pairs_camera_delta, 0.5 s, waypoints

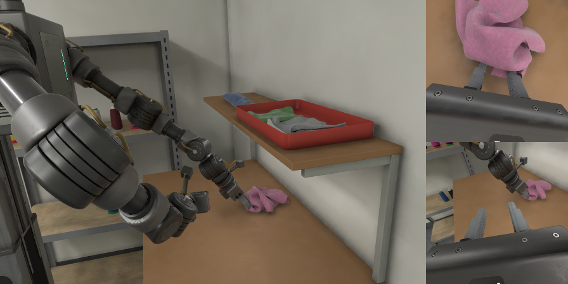R -54 155 868, 13 -1 99, 98 -13 -13, 43. L 129 232 1163, 64 69 35, 22 28 -94, 39. Base. Camera 592, -7 -95 -30

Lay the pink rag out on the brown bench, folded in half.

R: position x=+0 y=+0 z=+0 | L: position x=+2 y=+2 z=-3 rotation rx=-0.1 ry=+0.0 rz=-0.1 grip=-11 | base forward=+0 left=+0 turn_left=+0.0
